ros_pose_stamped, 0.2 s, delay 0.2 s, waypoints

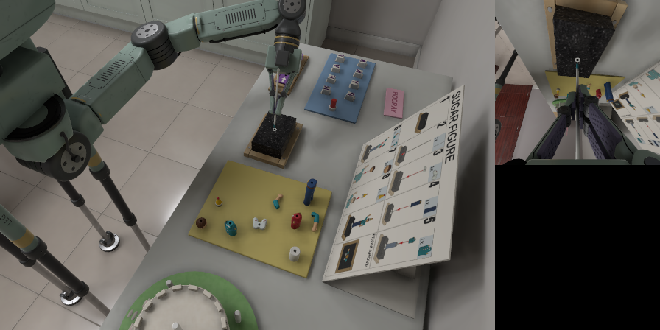R 601 359 132, 12 -71 -70, 99 16 0, 3. Base. Camera 806 -278 758, -25 56 -79, 92 39 -2
pose: {position: {x: 0.6008, y: 0.3592, z: 0.1324}, orientation: {x: 0.597, y: 0.702, z: -0.251, w: 0.297}}
gripper: {position: 0.0032}
base: {forward: 0.0000, left: 0.0000, turn_left: 0.000}

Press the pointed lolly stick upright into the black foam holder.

pose: {position: {x: 0.6009, y: 0.3605, z: 0.1215}, orientation: {x: 0.600, y: 0.700, z: -0.250, w: 0.296}}
gripper: {position: 0.0007}
base: {forward: 0.0000, left: -0.0004, turn_left: 0.000}
